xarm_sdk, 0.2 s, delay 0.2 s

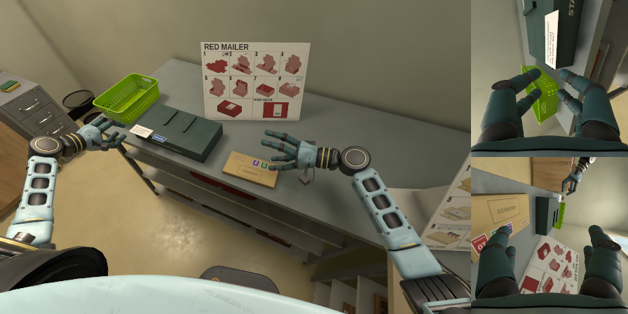R 491 -30 929, 19 94 -28, -3 29 96, 112, tips 18 -66 131, 19 66 131, -19 66 131, -19 -66 131. L 525 529 885, 86 -21 -46, -45 11 -89, 25, tips 18 21 131, 19 -20 131, -19 -21 131, -19 21 131. Base. Head 10 54. Camera 124 14 1395, 57 10 -81, 18 -98 0
right.set_servo_cartesian([490.9, -30.4, 929.0, 106.1, 4.5, 169.9])
right.set_gripper_position(850)
right.move_thumb(18.5, -66.3, 131.3)
right.move_index(18.6, 66.4, 131.1)
right.move_middle(-18.6, 66.4, 131.1)
right.move_ring(-18.6, -66.2, 131.2)
left.set_servo_cartesian([524.7, 529.4, 885.2, -117.6, -0.2, -103.8])
left.set_gripper_position(192)
left.move_thumb(18.2, 21.0, 131.2)
left.move_index(18.6, -20.5, 131.2)
left.move_middle(-18.6, -20.8, 131.0)
left.move_ring(-18.6, 20.9, 130.9)
base.move(0.0, 0.0, 0.0)
head.move(10.3, 54.4)

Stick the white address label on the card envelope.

right.set_servo_cartesian([491.0, -30.8, 928.3, 106.0, 4.5, 169.9])
right.move_thumb(18.4, -66.4, 131.5)
right.move_index(18.6, 65.5, 131.2)
right.move_middle(-18.6, 66.3, 130.6)
right.move_ring(-18.6, -65.6, 131.2)
left.set_servo_cartesian([525.5, 526.6, 884.7, -117.7, -0.3, -103.8])
left.set_gripper_position(193)
left.move_index(18.6, -20.1, 131.3)
left.move_middle(-18.6, -20.6, 130.9)
left.move_ring(-18.6, 20.5, 130.7)
base.move(0.2, 0.1, 0.0)
